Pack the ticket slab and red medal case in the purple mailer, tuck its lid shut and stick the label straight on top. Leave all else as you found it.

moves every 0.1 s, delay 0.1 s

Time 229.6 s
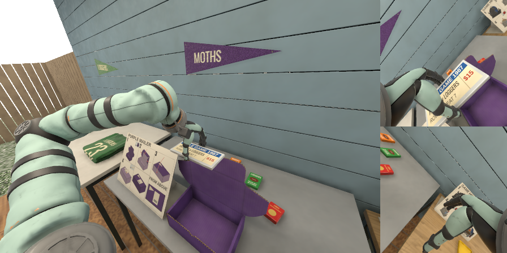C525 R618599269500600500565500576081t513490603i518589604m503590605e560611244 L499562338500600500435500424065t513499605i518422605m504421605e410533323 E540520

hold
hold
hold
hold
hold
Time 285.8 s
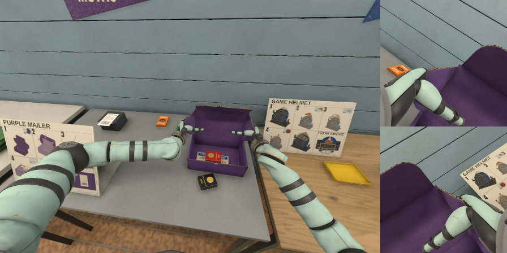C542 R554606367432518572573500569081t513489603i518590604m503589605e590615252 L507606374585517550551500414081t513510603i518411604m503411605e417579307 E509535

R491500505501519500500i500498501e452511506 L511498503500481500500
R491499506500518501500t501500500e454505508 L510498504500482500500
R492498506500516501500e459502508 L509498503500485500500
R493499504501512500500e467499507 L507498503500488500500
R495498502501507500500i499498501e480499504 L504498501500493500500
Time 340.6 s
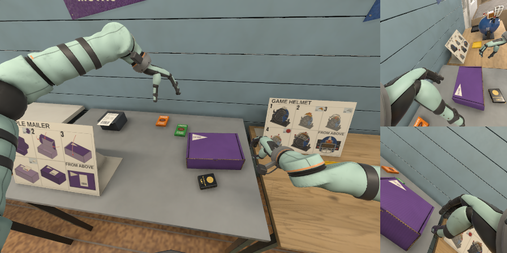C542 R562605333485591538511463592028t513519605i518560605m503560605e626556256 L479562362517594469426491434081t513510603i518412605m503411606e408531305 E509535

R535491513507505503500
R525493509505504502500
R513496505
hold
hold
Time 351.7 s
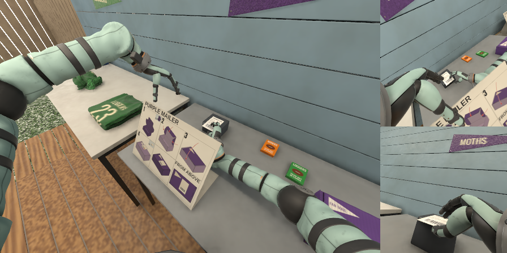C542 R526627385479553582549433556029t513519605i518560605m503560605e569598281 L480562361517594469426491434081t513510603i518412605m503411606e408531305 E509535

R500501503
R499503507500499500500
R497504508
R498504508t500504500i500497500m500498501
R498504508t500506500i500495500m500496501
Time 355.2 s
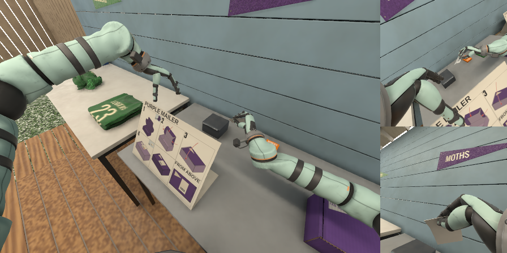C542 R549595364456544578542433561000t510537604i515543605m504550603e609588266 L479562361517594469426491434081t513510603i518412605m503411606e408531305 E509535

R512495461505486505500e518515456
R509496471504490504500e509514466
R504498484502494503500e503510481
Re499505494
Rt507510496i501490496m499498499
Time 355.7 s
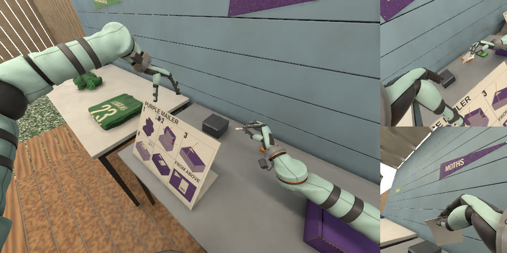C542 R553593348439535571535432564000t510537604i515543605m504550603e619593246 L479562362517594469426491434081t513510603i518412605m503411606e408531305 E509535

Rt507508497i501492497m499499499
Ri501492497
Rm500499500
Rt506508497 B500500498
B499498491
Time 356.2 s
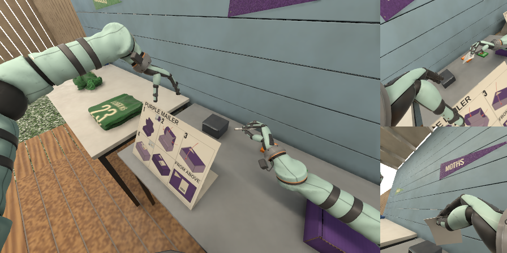C542 R553593348439535571535432564000t512537604i518543606m503551604e619593246 L480562362517594469426491434081t513510603i518412605m503411606e408531305 E509535

B497496482
B495495473
B494493463
B493491455
B491490447
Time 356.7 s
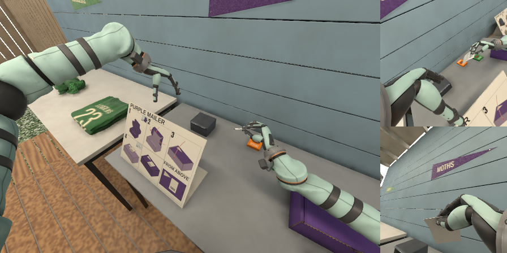C542 R553593348439535571535432564000t512536604i518543606m503551604e618593248 L480562361517594469426491434081t513510603i518412605m503411606e406531304 E509535

B490489440
B489488435
B488487430
B487486426
B487486422
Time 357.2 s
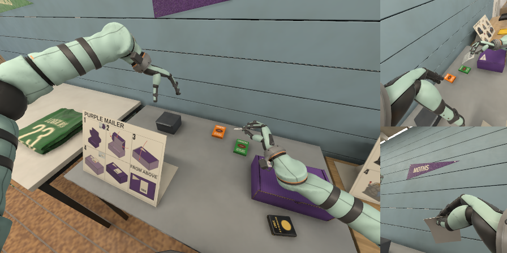C542 R553593348439535571535432564000t512536604i518543606m503551604e617593250 L480562361517594469426491434081t513510603i518412605m503411606e405531303 E509535

B487486421
B487486421
B487485422
B487486424
B487487427
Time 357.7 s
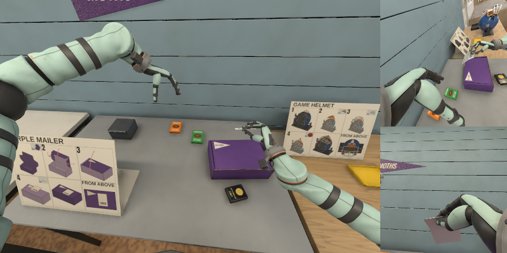C542 R553593348439535571535432564000t512536604i518543606m503551604e617593250 L479562361516594469426491434081t513510603i518412605m503411606e404531303 E509535

B488487431
B490488437
B491490443
B492491451
B493492459
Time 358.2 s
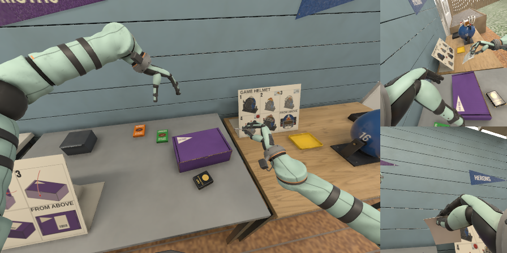C542 R553593348439535571535432564000t512536604i518543606m503551604e617593249 L479562362516594469426491434081t513510603i518412605m503411606e405531304 E509535

B494494467
B496495476
B498497486
B499499494
hold
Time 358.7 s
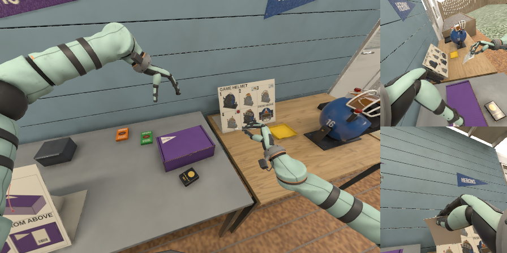C542 R553593348439535571535432564000t512536604i518543606m503551604e618593247 L479562362516594469426491434081t513510603i518412605m503411606e407531305 E509535

hold
hold
hold
hold
hold
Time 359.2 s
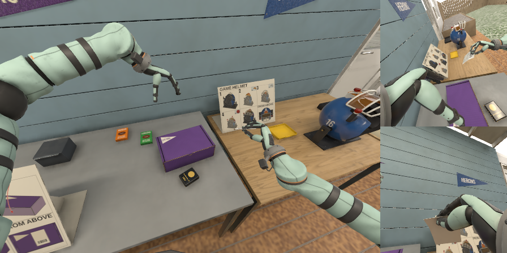C542 R553593348439535571535432564000t512536604i518543606m503551604e619593246 L480562362517594469426491434081t513510603i518412605m503411606e408531305 E509535

hold
R488500503500497501500e490511505 L497509498501499502500
R475503507500493502500e482517512 L495521496502497504500
R463505510500490503500e476518518 L492532495503496506500
R455506513499487504500m500498499e467522521 L490539494504495507500
R452506514499486505500t505509496i499491496m500497498e461523521 L489543494504495508500
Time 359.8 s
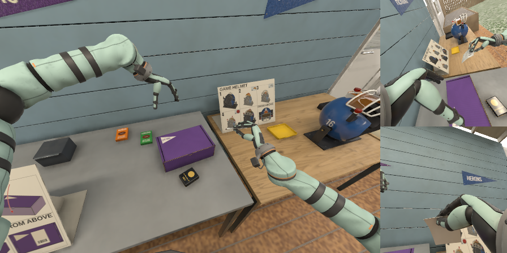C542 R543595351431533565531433567000t512536604i518543606m503551604e612599251 L477571361512595472429489431081t513510603i518412605m503411606e405533304 E509535

R451506514500486505500t506511496i499489496e457521521 L489544494504495508500
R452506514500486504500t506512495i499489495 L490543493505494508500
R452507514499486504500 L491543493505494509500
R452507514499487505500 L491543494504495509500
R454506513499488504500 L491541494504495508500
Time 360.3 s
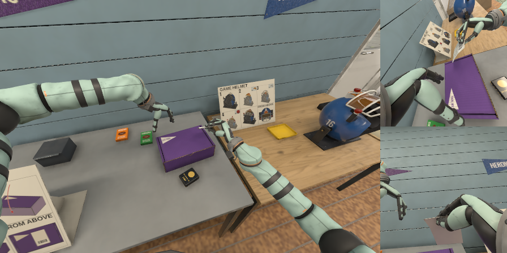C542 R515599359414527543517436575000t513536604i518543605m503550603e586612261 L471597358499598481439484422081t513510603i518412605m503411606e401539302 E509535

R462505511500489503500 L493533495503496506500
R473503507500492503500 L495522496503497504500
R486501503 L498511497
R496499500500499500500
R501498498 L502498498500500501500
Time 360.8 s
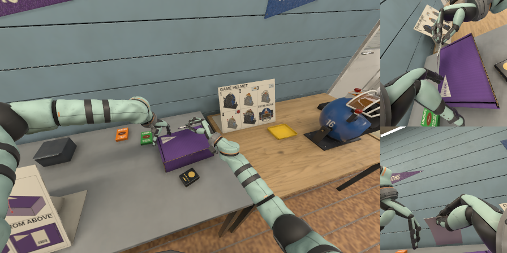C542 R497602364406522527508437577000t513537604i518543605m503550603e565612268 L468613357491599486446483418081t513510603i518412605m503411606e401544303 E509535

hold
hold
R501506499501499500500 L506500501
R502514498503498500500 L513503503
R503516496 L517504504
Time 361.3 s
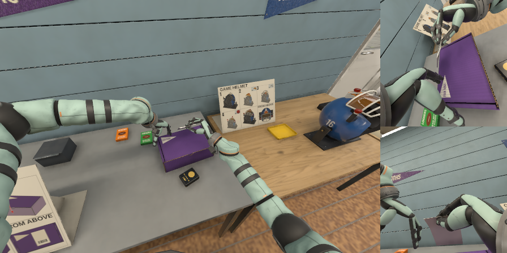C542 R497604364406522526507437577000t513537604i518543605m503550603e564612268 L469614357491598485446483418081t513510603i518412605m503411606e402544304 E509535

R504516494501499500500 L519504504
R504514492 L521504504
R504513490 L521505503
R504514490499500500500 L520505503
R504513491 L520505504500501500500
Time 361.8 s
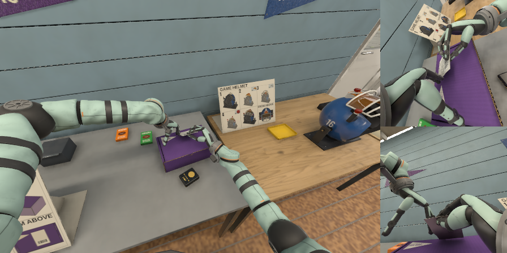C542 R499613361406521525506435576000t513536604i518543605m503550603e561615265 L479617360490598485446482418081t513510603i518412605m503411606e411547309 E509535

R504514491498499499500 L519505504
R503513492 L517506503
R503512493498500499500 L512508500
R502511494 L506510498
R501506496 L502509497e504505501
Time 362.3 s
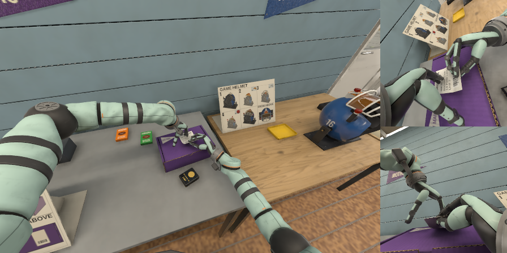C542 R500622357406523524505438578000t513537604i518543605m503550603e562617261 L488622362490598485445482418081t513510603i518412605m503411606e419551312 E509535

L501508497e503503501
L500507497
Lm502499500
hold
hold
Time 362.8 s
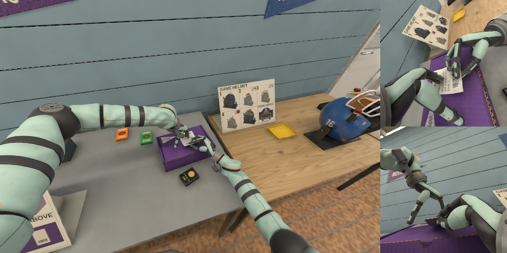C542 R500624357406523524504438578000t512537603i518543605m503550603e562618261 L489624362491599487445484418081t513510603i518412605m502411605e420552313 E509535

Lm502499501
hold
Lm502499502
Rm500496499 Lm503499502
hold
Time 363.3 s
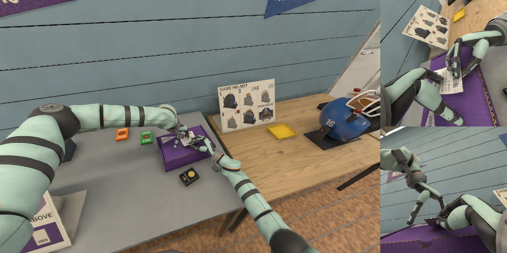C542 R500624357406523524504438578000t512537604i518543605m503550603e562618261 L489624362491599487446484418081t513510603i518412605m503411604e420552313 E509535

Lm503498501
hold
hold
hold
hold
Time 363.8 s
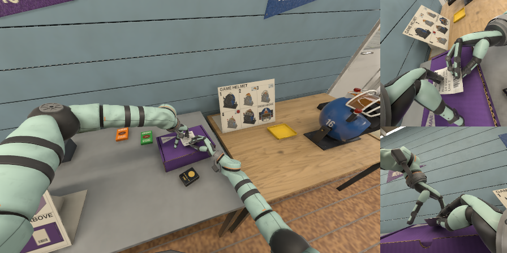C542 R500624357406524524504438578000t512537604i518543605m503550603e562618261 L489624362491599488446485417081t513510603i518412605m503411605e420552313 E509535

Lm503497501
hold
hold
R500497500t505508497i499492497m500497499 L501506497
R500496500499500500500t501502499i500498499m500499499 L501507497
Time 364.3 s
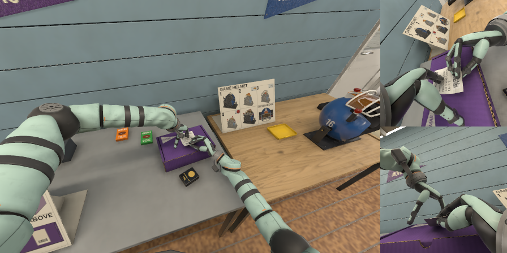C542 R500624357406524524504438578000t512537604i518543605m503550603e562618261 L489624362491599488446485417081t513510603i518412605m503411606e420552313 E509535

R500495500t500499500i500501500m500501500 L501509497m503496500
R500494501t500499500m500502500 L500510497497501501500
R499491504t501498500i500502500m500502500
R499488506t501497500i500503500m500503500
R498486506t501495500i500504499
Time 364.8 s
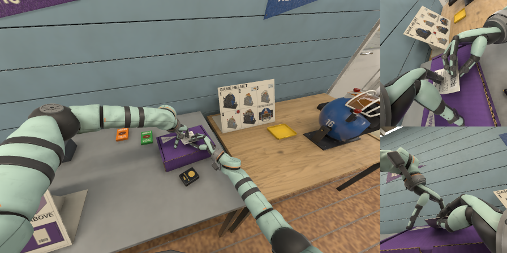C542 R500621358406524524504438579000t511535603i518545606m503552603e563617263 L489624363492599489446486417081t513510603i518412605m503411605e420552314 E509535

R499484505t502495500i500503500m500501500 Lm503495500
R501484500m500498500
R503483495t505498500m500497500
R504483491t508501500m500496500 Lm502494501
R504483489t510503500m500496500
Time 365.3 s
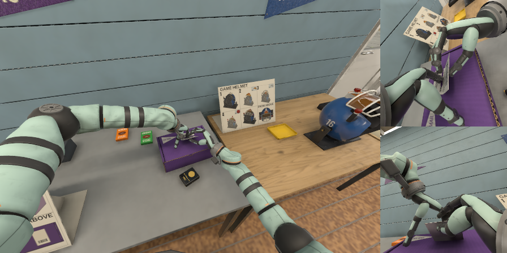C542 R500614359406524524504439579010t506527603i518548605m503552603e566615264 L489624362492599489445486417081t513510603i518412605m507412604e420552313 E509535

R504482489t513506500e512501495 Lm499492501
R504483490t517508500m500499500 Lm497491501
R503488492t518510499
Rt518510498 Lm496496501
Rt517509497 Lm496499501
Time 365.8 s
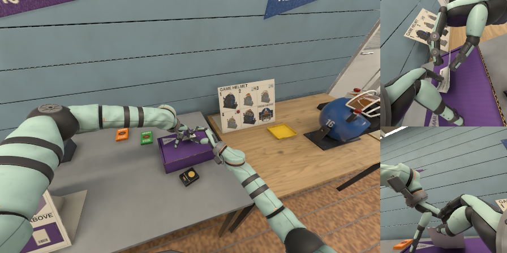C542 R501608355406524524504438579009t507527604i518548605m503549603e572616262 L489624362493599489445487418081t513510603i518412604m508407605e419552313 E509535

Rt508506498 Lm496503501
Rt504502499 Lm496505502
Lm496506502
R500500502t499498501 Lm496507502
R499501503t497497501 Lm496509502
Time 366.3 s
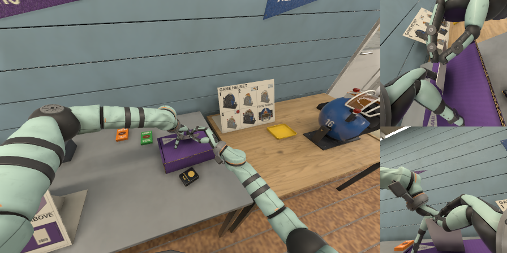C542 R501607355406524524504438579000t524536602i518548605m503549603e572616262 L489624363492599489445487418081t513511603i518412605m504404604e419553314 E509535

Rt495497502 Lm497510503
R499500501t495497501 Lm497511503
Rt494497501 Lm497511503
Rt493498500 L496508498m497513503
Rt492499500
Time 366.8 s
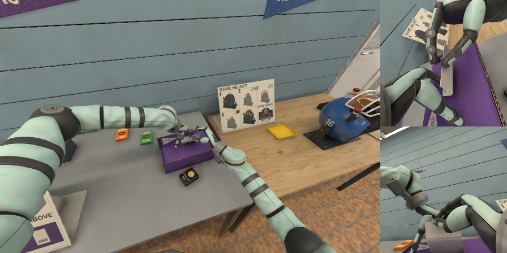C542 R501608356406524524504438579004t518532604i518548605m503549603e571616262 L489624362492599489444486418081t513511603i518412605m503405604e419553313 E509535

Rt493499500 Lm498514504
Lm498515504
Lm498516504
Lm498517504
Rt501500500 Lm498518504
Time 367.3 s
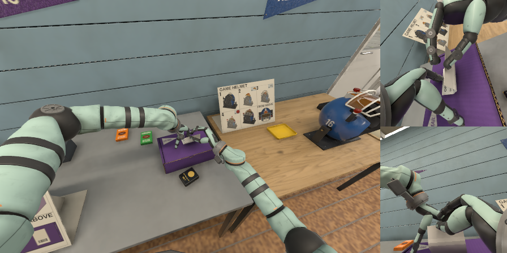C542 R501608356406524524504438579005t509530604i518548605m503549603e571616262 L490624363492599489444487418081t513510603i518412605m503406604e419553313 E509535

hold
Rt502500500 Lm498519503
Rt502500500 Lm498520503
Lm499520503
Rt502501500 Lm499521503
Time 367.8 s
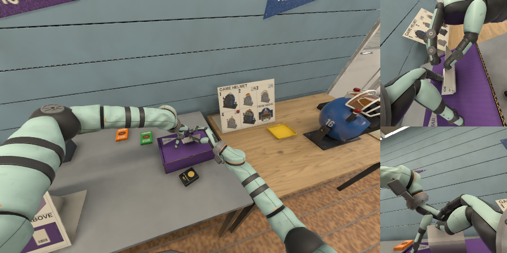C542 R501608356406524524504438579005t511531604i518548605m503549603e571616262 L490624363492599489444487418081t513510603i518412605m503407605e419553313 E509535

hold
Lm499522503
Lm499522502
Rt501502500i500498500m500498500 Lm499522502
R499501500t500493500i500508500m500505501 L496503497495500503500
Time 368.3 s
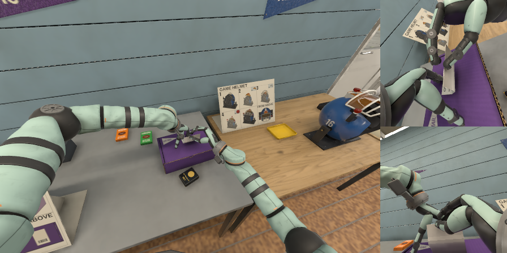C542 R501608356406524524504438579004t513531604i518548605m503549603e571616262 L490624363492599489444487418081t513510603i518412605m503409605e419553313 E509535

R500505499t500488500i500510500m500508501 L498494500493500504500
R501507499t500486500m500508501 L497490510491500505500m500509501
R501507498t500489500m501505501 L493488521490500507500m501492500
R502507496t500492500 L489491526489500508500m501484499
R503507494 L488493528490500507500m501484498
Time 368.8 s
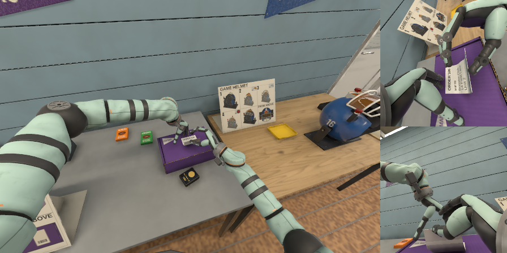C542 R501611355406524524504438579026t513519604i518558605m503556605e570617260 L488621367485596478446473421079t513510603i518412605m502427607e425551314 E509535

R502506494t500498500m500501500 L488497527491501507500
R502506494t500501500 L490502523492500506500
R502506494t500502501 L493510513495500504500
R503506493t500503501 L496517502
R502505493t500504501 L499516495
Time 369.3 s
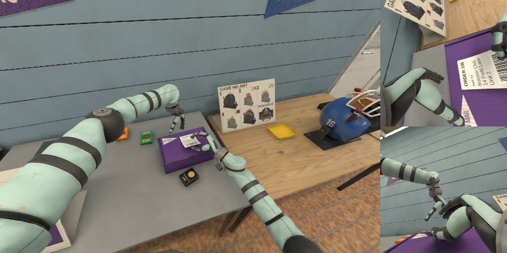C542 R502615353406524524504438579030t513516604i518558605m504558605e569619257 L482622380475589462449454427081t513510603i518412605m503411605e447558316 E509535

R501504493t500504500 L501510491
R501503495t500504500 L501505492
hold
hold
L500499498
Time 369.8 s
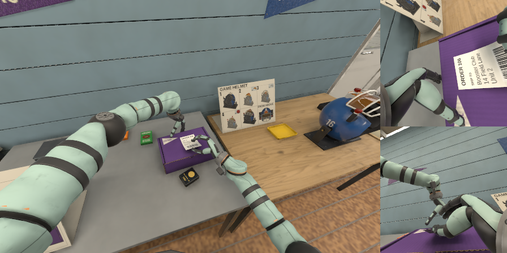C542 R503618350406524524504438579025t513521605i518558605m504558605e570620255 L482628378474589462449454427081t513510603i518412605m503411605e445561316 E509535

hold
hold
R500498498
R500498497 L499498497
R500498496
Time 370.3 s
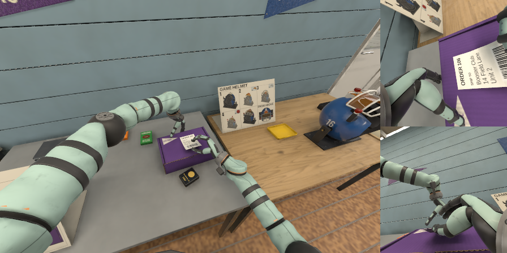C542 R503618350406524524504438579024t513521605i518558605m504558605e570620255 L482628378474589462449454427081t513510603i518412605m503411605e445561316 E509535

L500498497
hold
Rt499499499
hold
hold
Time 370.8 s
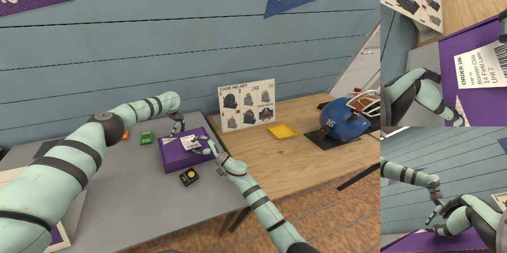C542 R503618350406524524504438579024t513521605i518558605m504558605e570621254 L482628377474589462449454427081t513510603i518412605m503411605e444561316 E509535

hold
hold
hold
Rt500500501
hold
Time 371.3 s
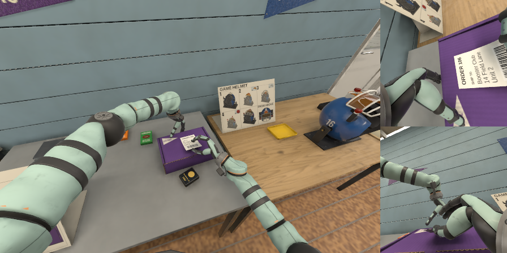C542 R503618350406524524504438579025t512520604i518558605m504558605e570621254 L482628377474589462449454427081t513510603i518412605m503411605e444561316 E509535

Rt501500501
hold
hold
Rt500501500
hold
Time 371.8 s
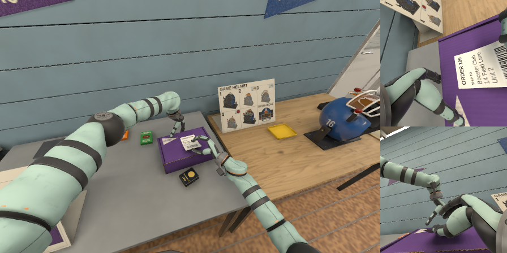C542 R503618350406524524504438579025t513520605i518558605m504558605e570621254 L482628377474589462449454427081t513510603i518412605m503411605e444561316 E509535

hold
hold
hold
Rt500500499
hold
hold
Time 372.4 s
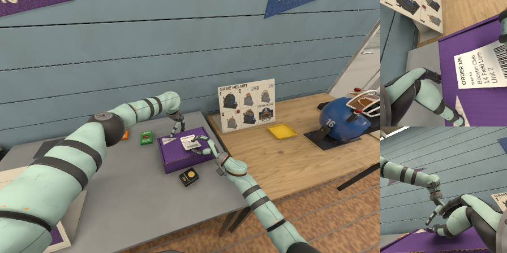C542 R503618350406524524504438579024t513521604i518558605m504558605e570621254 L482628377474589462449454427081t513510603i518412605m503411605e444561316 E509535

hold
hold
Rt500499500
hold
hold
